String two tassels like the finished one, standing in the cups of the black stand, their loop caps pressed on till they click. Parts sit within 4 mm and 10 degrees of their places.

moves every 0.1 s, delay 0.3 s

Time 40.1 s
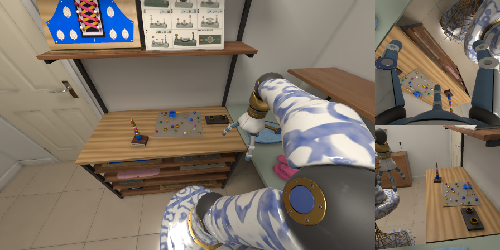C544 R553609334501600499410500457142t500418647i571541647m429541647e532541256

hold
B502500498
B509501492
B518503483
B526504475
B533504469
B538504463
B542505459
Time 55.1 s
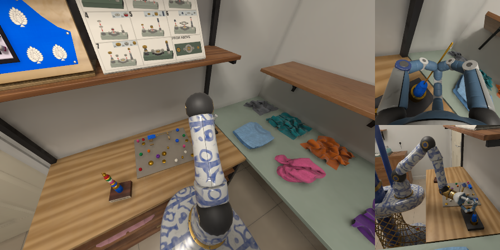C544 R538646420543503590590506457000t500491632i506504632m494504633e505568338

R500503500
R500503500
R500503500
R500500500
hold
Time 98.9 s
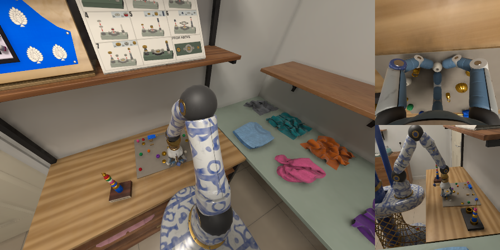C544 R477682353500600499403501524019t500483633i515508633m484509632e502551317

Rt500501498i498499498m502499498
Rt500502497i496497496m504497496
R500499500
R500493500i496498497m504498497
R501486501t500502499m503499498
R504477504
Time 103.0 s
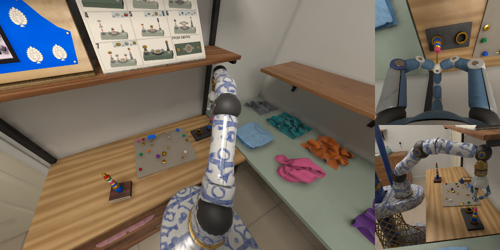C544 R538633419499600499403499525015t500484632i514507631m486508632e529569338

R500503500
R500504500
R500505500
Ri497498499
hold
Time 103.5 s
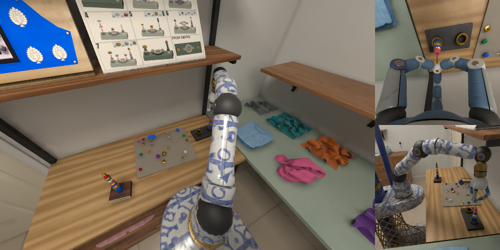C544 R538636419499600499403499525015t500484632i514507631m486508632e529569338

hold
R500507499
R500514499
R501521500
R501525500i497498498m502499499
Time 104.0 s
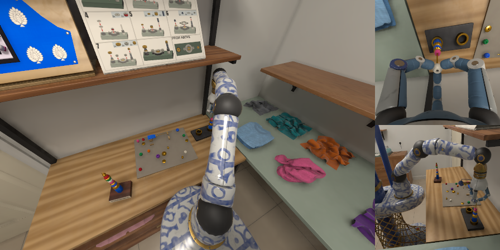C544 R538638419499600499403499525016t500484632i514507632m486508632e529569338

R500522500t500501500i499499500m501499500
R500516500t500499500i501500500m499500500
R500509500t500498500i501501500m499501500
Rt500498500i502501500m498501500
Rt500497500i502501500m498502500
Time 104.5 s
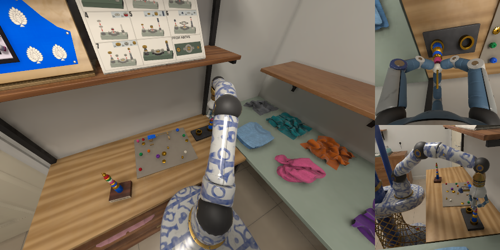C544 R538650419499600499403499525017t500483632i515507633m485508632e530571340

Rt500497500i503502500m497502500
Rt500497500i503502500m498501500
R500498499i502502500m499501500
R500492499
R498487498
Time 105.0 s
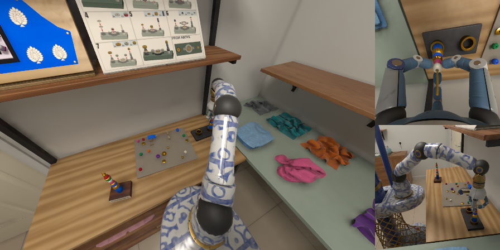C544 R538650419499600499403499525025t500479632i518509633m482510632e530571340

R488487489
R477491480t500498500i502502500m497501500
R468501479t500497500i503502500m497502500
R462514483
R461522489
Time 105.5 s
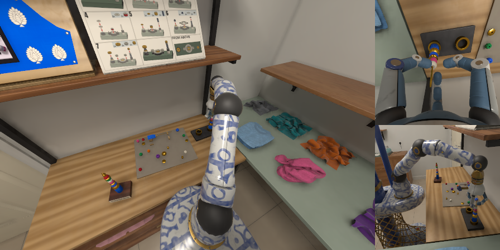C544 R533645414499600500403499525027t500478632i519510633m482511632e528565335

R462525492
R462527494
R461528494
R461527494
R462526494
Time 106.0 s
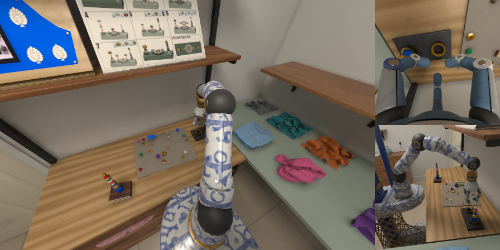C544 R512656408500600499403500525032t500476632i521512633m479512632e519562333

R465525494
R468522495
R476516497
R484510498
R493505499
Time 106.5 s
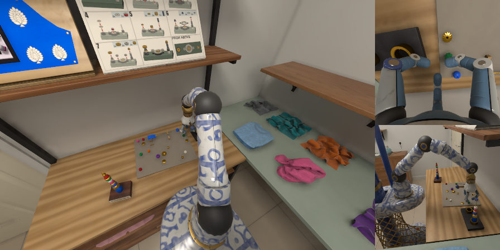C544 R492671405500600499403500525032t500476632i521512633m479512632e510567337

hold
hold
hold
R500505500
R500510500
R500513500
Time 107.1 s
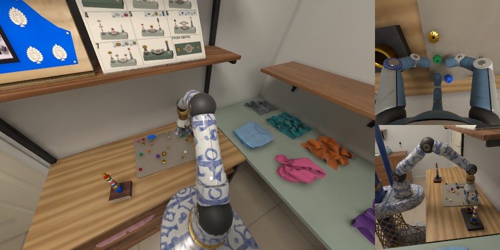C544 R487674404500600499403500525032t500476632i521512633m479512632e508568338

R500514500t500504500i497499500m502499500
R500513499t500506500i495497500m504498500
R500511500
R500506500t500504500i496497500m504498500
Rt500503500i495497499m504497500
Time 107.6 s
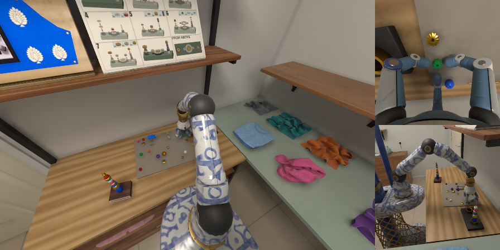C544 R487681404499600499403500525028t500479632i519511633m481512632e507571341

Ri495497500
Rt500499500i499500500m499500500
Rt500501499i497499498m502499498
Rt500502498i496498496m504498497
Rt500502499i498498498m503499499
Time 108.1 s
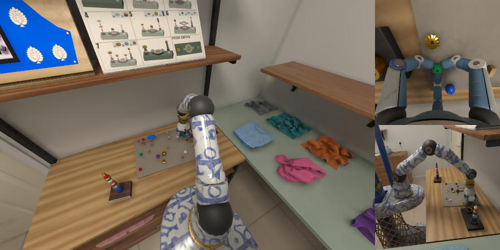C544 R487682404499600499403500525019t500483633i515508633m484509633e507572341

R500494500i498498499m503498499
R501486500t500502499
R504475501
R508465503
R516461505i497498498
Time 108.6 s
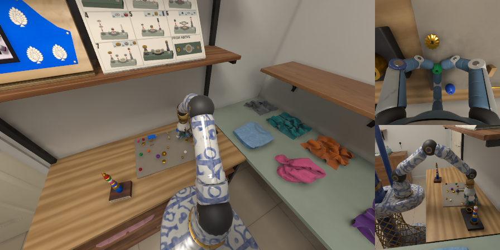C544 R487680404499600499403500525019t500483632i514508632m484509632e507571340

R524460508i496498498m504498498
R528459510t500503499
R529460511
R530461511
R530461511t500503498
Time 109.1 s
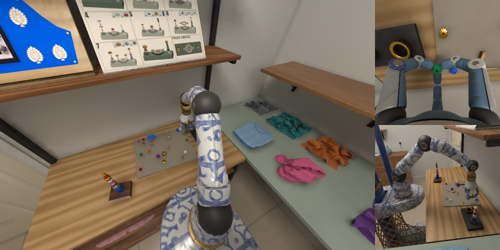C544 R496660407499600499403500525018t500483632i514508632m485509632e513563334

R531463511
R533467511
R536475512
R538483514
R539491514
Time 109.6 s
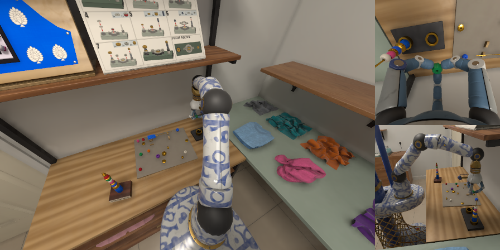C544 R513639413499600499403499525018t500483632i514508633m485509632e520562334

R537497513
R529500510
R520501507
R510500503
hold
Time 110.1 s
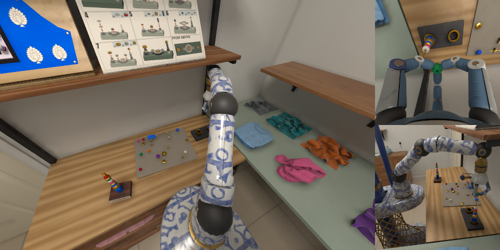C544 R533632420499600499403499525018t500483632i514508633m485509632e528571340

hold
hold
hold
R500500499t500502499i496497498
R501501498
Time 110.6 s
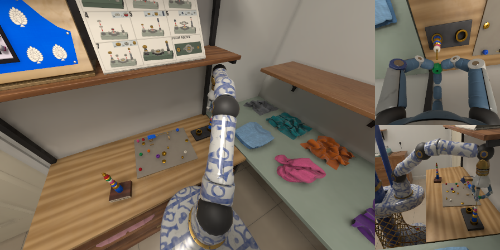C544 R537633421499600499403499525018t500483632i514508633m485509632e529572341

R501501497
R501501496
R501501496
R501500496
R501501497
R500502498
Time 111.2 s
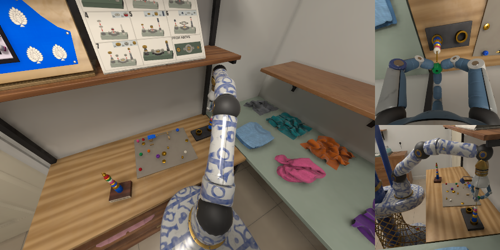C544 R538633420499600499403499525018t500483632i514508633m485509632e529570339

R500504500
R500504500
R500504500
R500504500
R500504500
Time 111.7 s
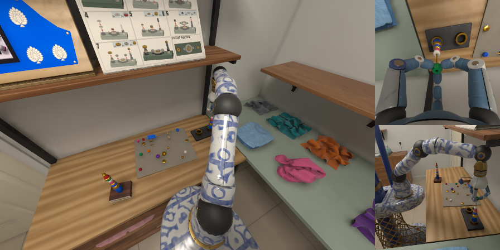C544 R538635419499600499403499525018t500483632i514508633m485509632e529569338

hold
hold
hold
R500504500
R500510500
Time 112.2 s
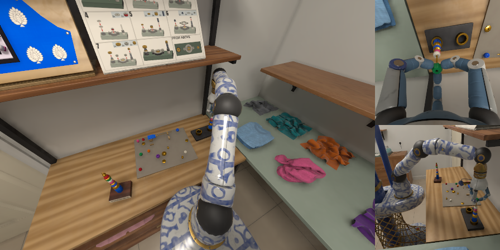C544 R538636419499600499403499525018t500483632i514508633m485509632e529569338

R501516500
R501518499t500502499i497498498m503498498
R500516499t500501499i499499499m501499499
R500511500t500499500i501500500m499500500
R500506500t500499500i501501500m499501500
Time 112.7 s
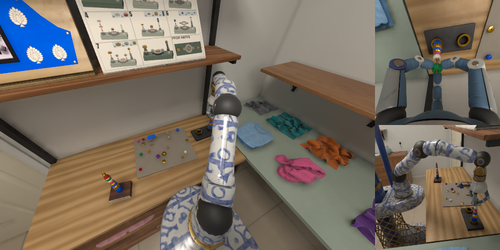C544 R538644419499600499403499525018t500483632i514508633m485509632e530570339

Rt500498500i502501500m498501500
R500499500t500497500i502501500m498502500
Rt500496500i503502500m497502500
Ri504503500
hold
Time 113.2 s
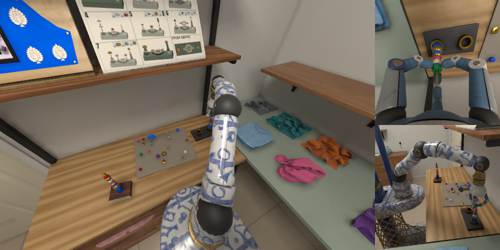C544 R538646419499600499403499525023t500480632i516509633m483510632e530570339

R500496500
R500489500
R493486493
R482488482
R473497476t500498500i501501499m498501500
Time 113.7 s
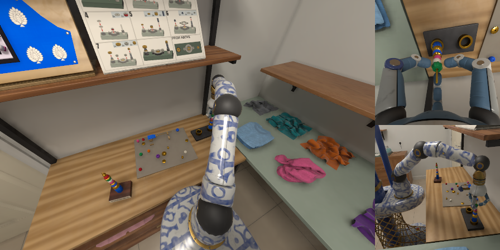C544 R538644419499600499403499525030t500477632i520511633m481511632e530570339

R467511476
R466522479t500498500i501501500
R467528482
R468531484
R467532484
